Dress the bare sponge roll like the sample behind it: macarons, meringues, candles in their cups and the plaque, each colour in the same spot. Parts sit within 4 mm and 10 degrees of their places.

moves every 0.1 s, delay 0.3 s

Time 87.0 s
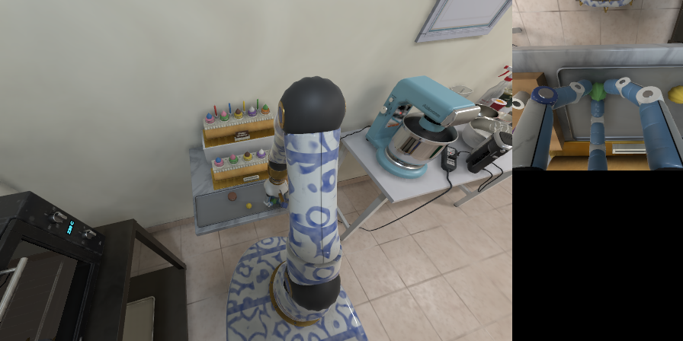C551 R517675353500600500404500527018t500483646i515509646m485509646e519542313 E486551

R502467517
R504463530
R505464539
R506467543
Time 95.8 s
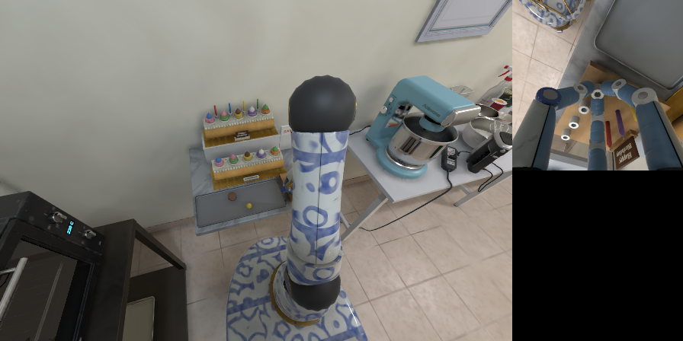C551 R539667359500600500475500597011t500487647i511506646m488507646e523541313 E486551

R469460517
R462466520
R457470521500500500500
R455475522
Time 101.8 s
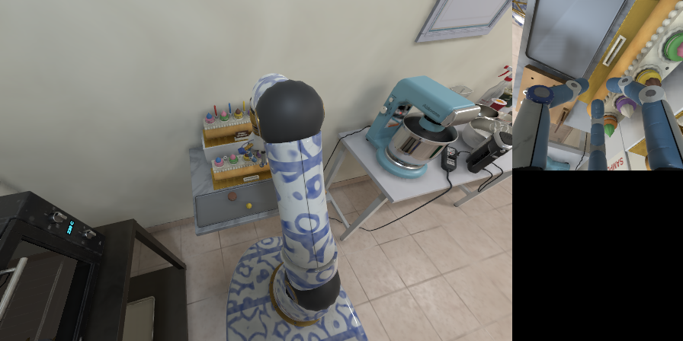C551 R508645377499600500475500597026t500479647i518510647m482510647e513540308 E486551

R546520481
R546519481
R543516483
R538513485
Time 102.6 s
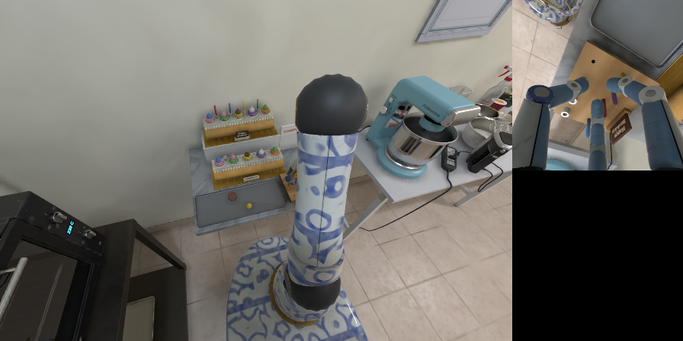C551 R544660363499600500475500597026t500479647i518510647m482510647e525540310 E486551

hold
R500500501
R500501501
R500505500
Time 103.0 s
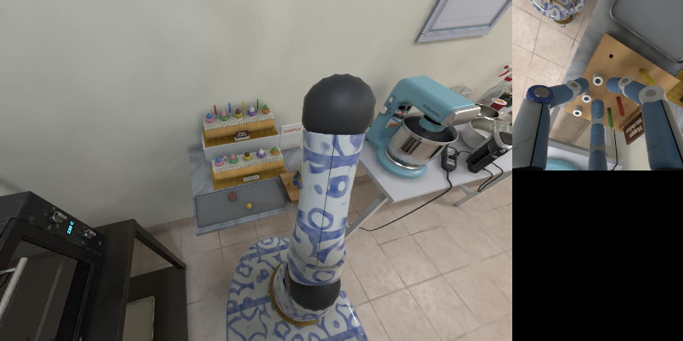C551 R548662361500600500475500597026t500479647i518510647m482510647e527540310 E486551

R500511500
R500515501
R500517501
R500514500
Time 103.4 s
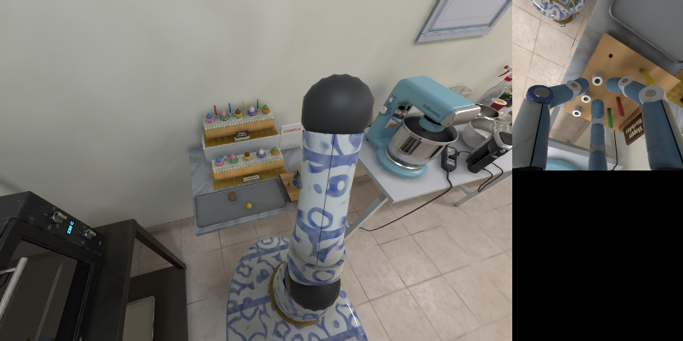C551 R549662361500600500475500597026t500479647i518510647m482510647e527540311 E486551

R500508499
R500503500
R500501500
hold
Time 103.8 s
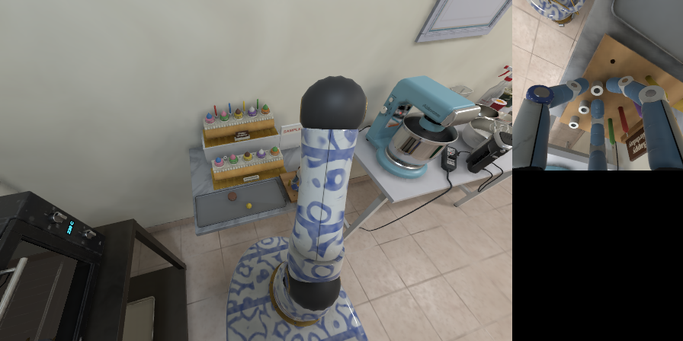C551 R549670361500600500475500597026t500479647i518510647m482510647e528543316 E486551

hold
Rt500503500i497498500m503499500
Rt500505500i495497500m504497500
Rt500505500m504497500
Rt500505500i495497500m505497500
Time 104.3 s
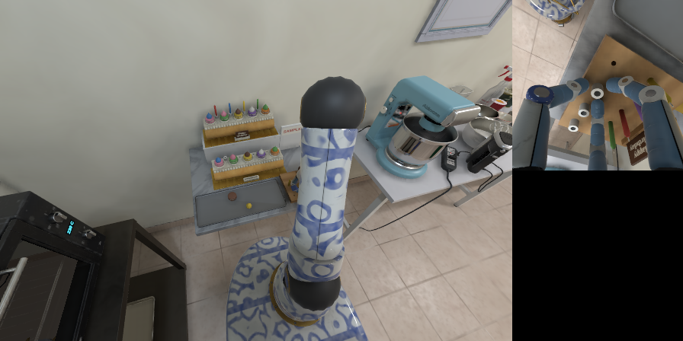C551 R549670361500600500475500597025t500479647i518510647m483510647e528543317 E486551

Rt500505500i495497500m505498500
Rt500505500i495497500m505498500
Rt500501499i497499498m502499498
Rt500504497i493496496m506496496
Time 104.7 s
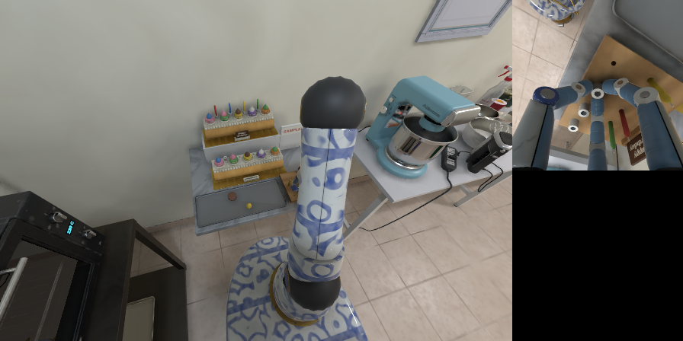C551 R549670361500600500475500597013t500485647i513507647m487507647e528543316 E486551

Rt500505497i492496495m508495495
Rm507496496
hold
hold
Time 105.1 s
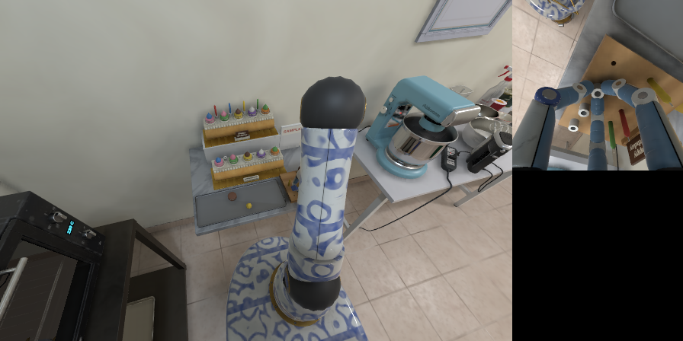C551 R549670361500600500475500597011t500486646i512507647m488507646e528543316 E486551

R500490500
R499479501
R495467503
R490458506
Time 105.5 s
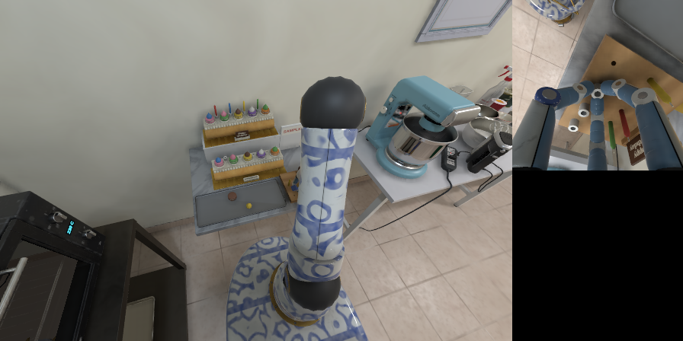C551 R549670361500600500475500597011t500486646i512506647m488506646e528543316 E486551

R480456511
R472460516
R465466520
R462470522500501500500
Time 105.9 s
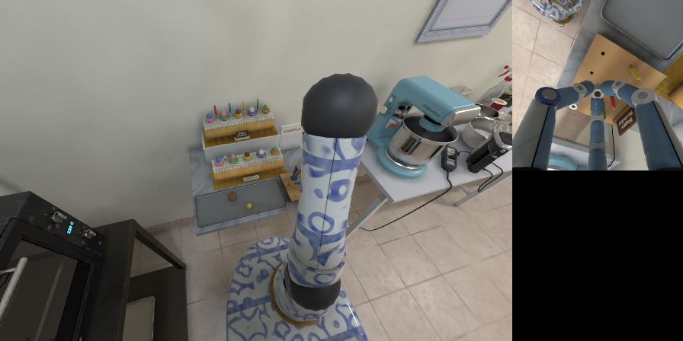C551 R545654363500600501475499597011t500486646i512506647m488506646e526538308 E486551

R459474524
R457479525
R455483525
R456485525e481509514
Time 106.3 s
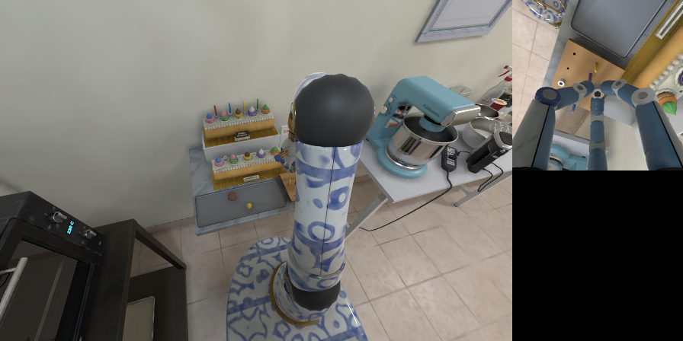C551 R530640372500600500475500597011t500486646i512506647m488506646e522536302 E486551

R455489526
R454493526
R454498526
R454503526
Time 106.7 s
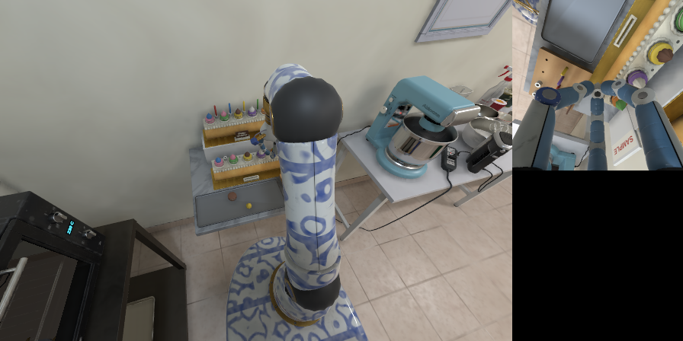C551 R508632384500600500475500597011t500486646i512506647m488506646e513540309 E486551

R456513525
R460521523
R472530516
R484534509
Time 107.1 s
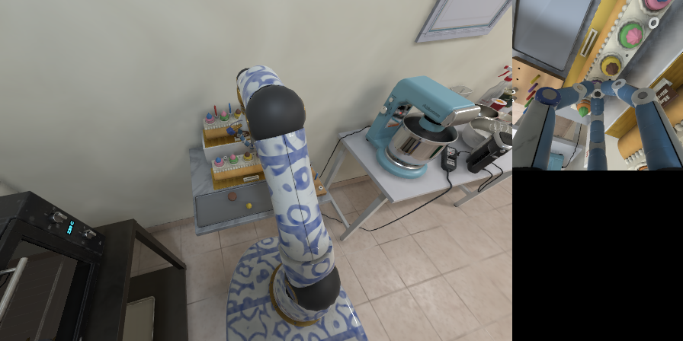C551 R491632394500600500475500597011t500486646i512506647m488506646e506546316 E486551

R494528504
R499519501
R501509500
R501503499
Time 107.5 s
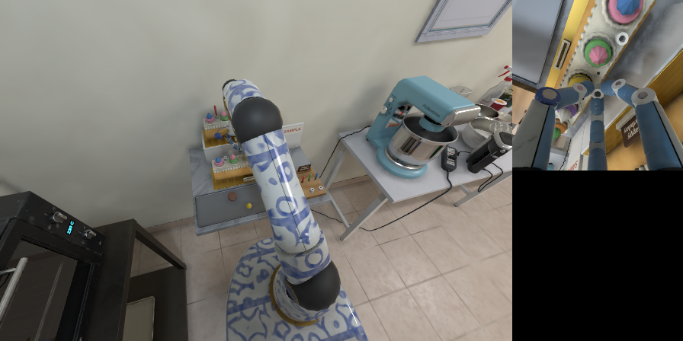C551 R480645399500600500475501597011t500486646i512506647m488506646e499557325 E486551

hold
hold
R500500500
R500502499
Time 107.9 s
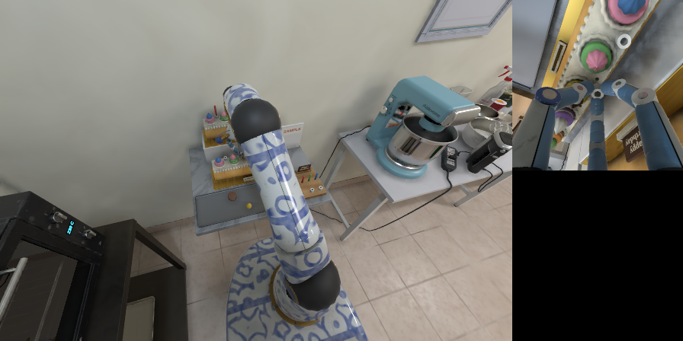C551 R480649400500600500475500597011t500486646i512506647m488506646e499558326 E486551

R499503498
R499504499
R500505500
R500506500
R500506500
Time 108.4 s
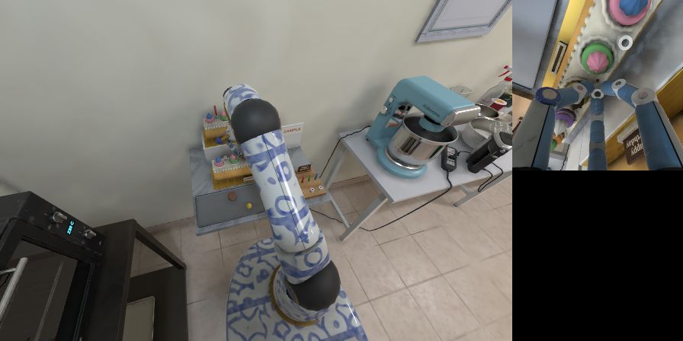C551 R480649399500600500475500597011t500486646i512506647m488506646e498558326 E486551

R500505500
R500505500
R500503500
hold
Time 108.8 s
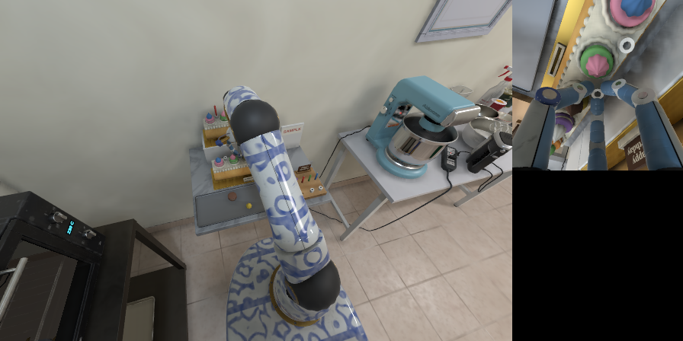C551 R479652399500600500475500597011t500486646i512506647m488506646e498559326 E486551

hold
Rt500503499i497498498m503499499
Rt500501500i499500500m501500500
Rt500499500i501501500m499500500
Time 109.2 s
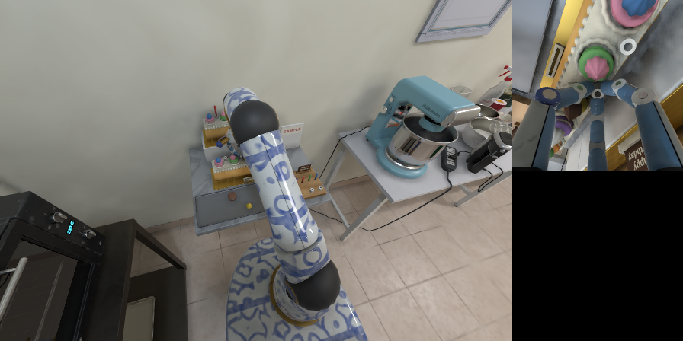C551 R479653399500600500475500597011t500486646i512506647m488506646e498559327 E486551

Rt500498500i501501500m499501500
Rt500497500i502501500m498501500
hold
Ri502501500
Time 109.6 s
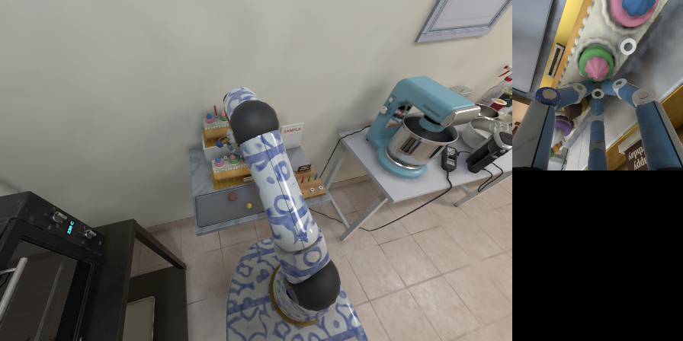C551 R479653399500600500475500597013t500485647i513507647m487507647e498559327 E486551

hold
Rm499501500
hold
Rt500499500
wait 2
R500489500t500497500i503502500m497502500
R502478499
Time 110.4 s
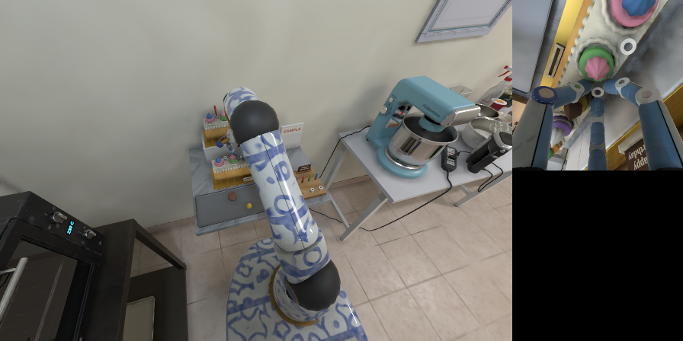C551 R479653399500600500475500597019t500482647i515509647m485509647e498559327 E486551

R510468496
R520466491
R534473485
R545484480
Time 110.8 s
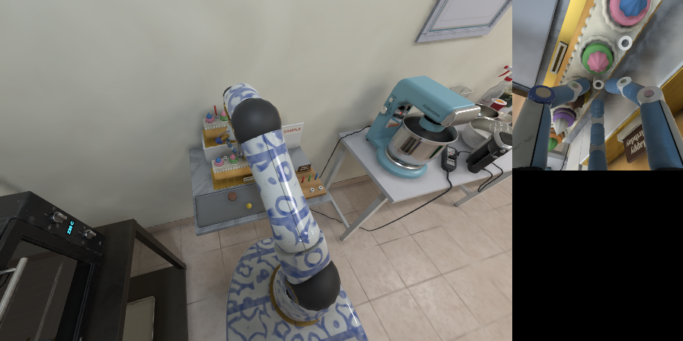C551 R480647399500600500475500597024t500480647i517510647m482510647e499557326 E486551

R550494478
R552501477
R551507476
R549510477
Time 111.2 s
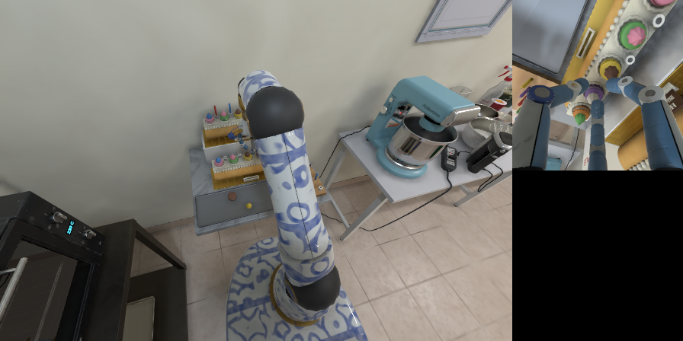C551 R499637391500600501475499597026t500479647i518510647m482511647e509545316 E486551

R549513477
R549515478
R548517478
R547520478e512499500
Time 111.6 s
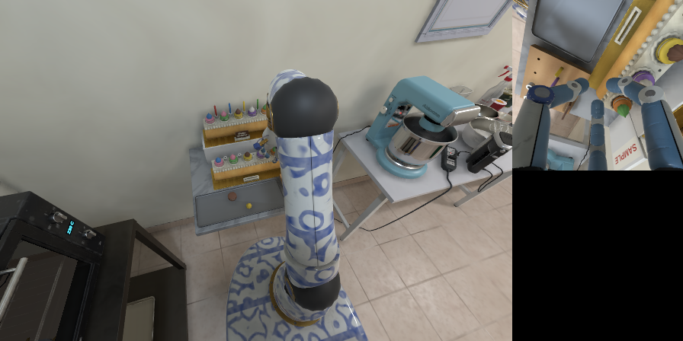C551 R518641382500600501475499597026t500479647i518510647m482511647e516541311 E486551

R547522479e511502504
R545524480
R540524481
R534523484
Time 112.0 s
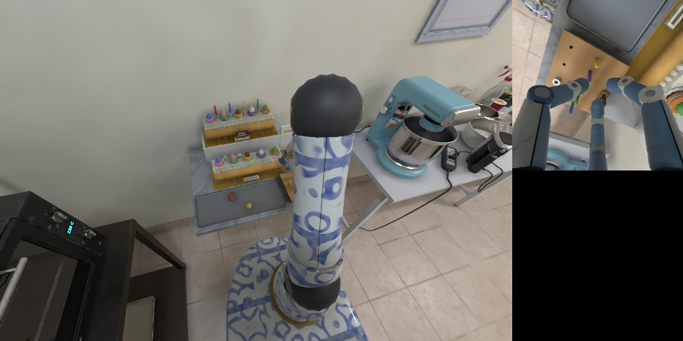C551 R539649373500600501475499597026t500479647i518510647m482511647e523539309 E486551

R525518489
R516512493
R507505496
R502501499500499500500
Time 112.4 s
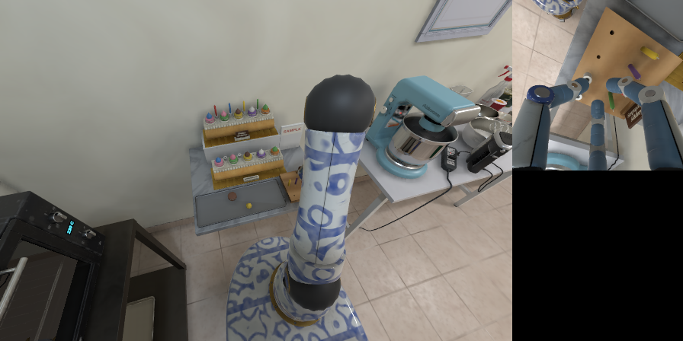C551 R555659365500600500476500597026t500479647i518510647m482511647e529541312 E486551

R500500500
hold
R500501500
R500505500
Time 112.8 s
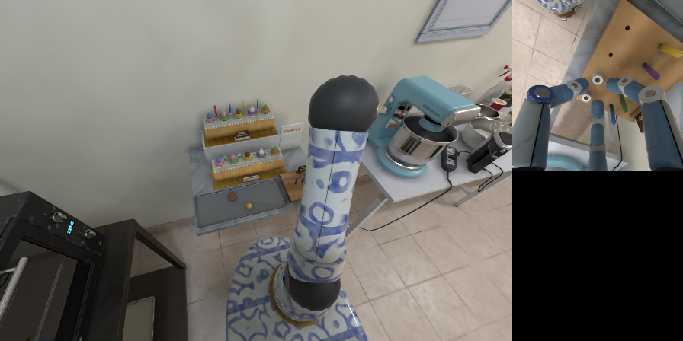C551 R558661364500600501475499597026t500479647i518510647m482511647e531542314 E486551

R500510500
R500515500
R499517500499500500500
R499514500
R500509500
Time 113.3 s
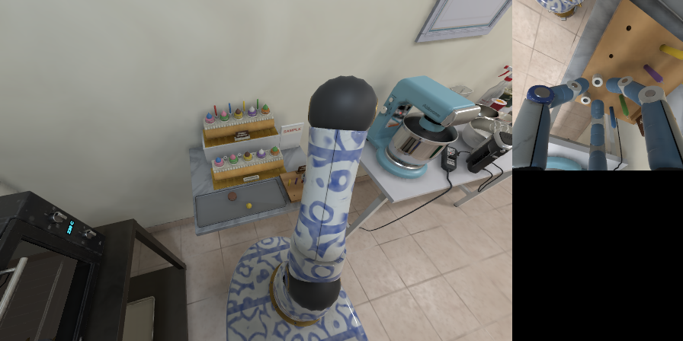C551 R558664364500600500475500597026t500479647i518510647m482511647e531543315 E486551

hold
R500501500
hold
hold
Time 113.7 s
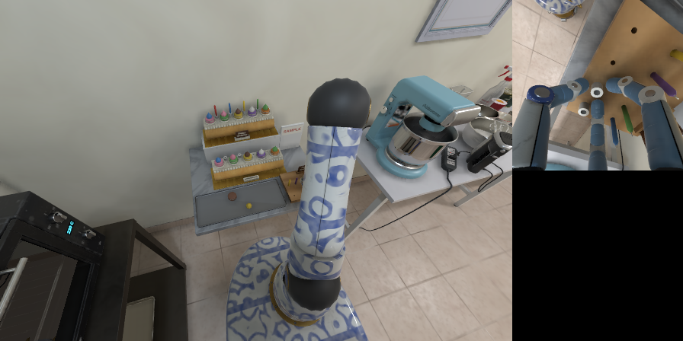C551 R558670364500600499475500597026t500479647i518510647m482511647e532545319 E486551

Rt500504500i497498500m503498500
Rt500506500i495497500m505497500
hold
Rt500506500i495497500m505497500
Rt500506500i495497500m505497500
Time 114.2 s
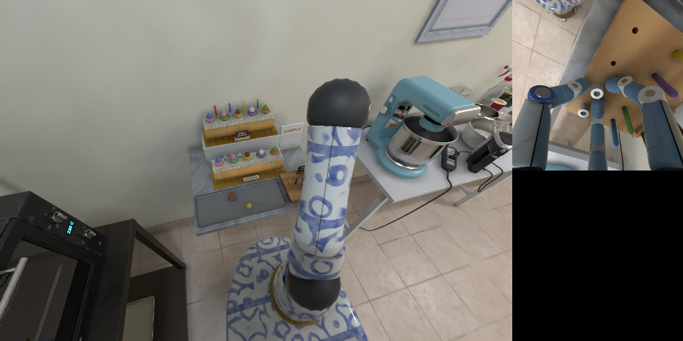C551 R558670364500600500475500597023t500481647i517510647m483510647e532545320 E486551

Rt500503500i495497500m505497500
Rt500503498i496498498m503498498
R500500500t500506496i493496495m507496495
Rt500507496i492496495m508496495
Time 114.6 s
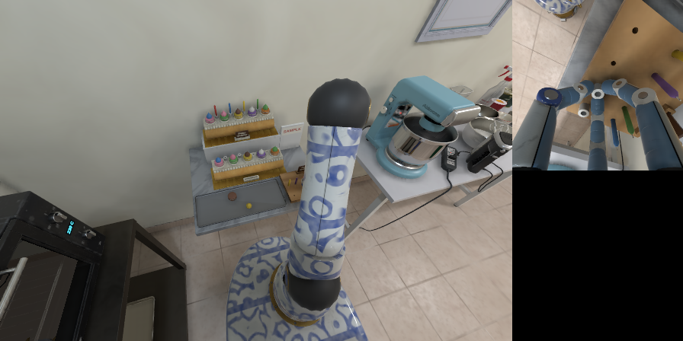C551 R558670364500600500475500597012t500486648i512507648m487507648e532545320 E486551

Rt500506497
Ri493496496
hold
hold
